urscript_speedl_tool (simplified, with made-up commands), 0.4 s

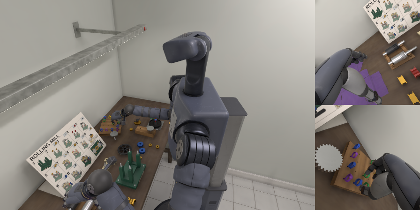R -304 898 1109, -6 93 35, -98 -12 13, 16, tips 14 25 124, 16 69 125, 7 43 74, -10 40 66, -21 39 59. L -265 692 382, 0 100 0, 96 0 -30, 96, tips 15 12 123, 21 -106 124, 4 -106 125, -13 -107 122, -28 -104 102. Base. Camera 981, 0 55 84, 100 -1 0

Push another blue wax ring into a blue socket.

right: speedl(in_tool([-0.001, 0.000, 0.052, 0.00, 0.00, 0.00]), a=5)
right: rq_move(213)
right: set_thumb([0.000, 0.000, 0.000])
right: set_index([0.000, 0.000, 0.000])
right: set_middle([0.000, 0.000, 0.000])
right: set_ring([0.000, 0.000, 0.000])
right: set_little([0.000, 0.000, 0.000])
left: speedl(in_tool([0.000, 0.000, 0.000, 0.00, 0.00, 0.00]), a=5)
left: rq_move(0)
left: set_thumb([0.000, 0.000, 0.000])
left: set_index([0.000, 0.000, 0.000])
left: set_middle([0.000, 0.000, 0.000])
left: set_ring([0.000, 0.000, 0.000])
left: set_little([0.000, 0.000, 0.000])
set_base([0.000, 0.000, 0.000])
